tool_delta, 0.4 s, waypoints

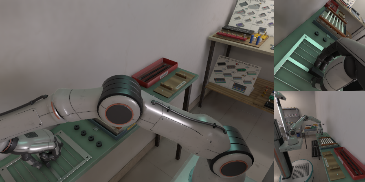R -366 685 506, 0 100 0, 66 -1 75, 32, tips 21 40 177, 33 93 178, 9 93 178, -14 57 94, -31 56 85. Base. Camera 1570, -1 58 81, 100 2 0

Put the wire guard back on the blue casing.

R500500500500500500485t500508500i500491500m500492500r500500500l501500499 B500500500
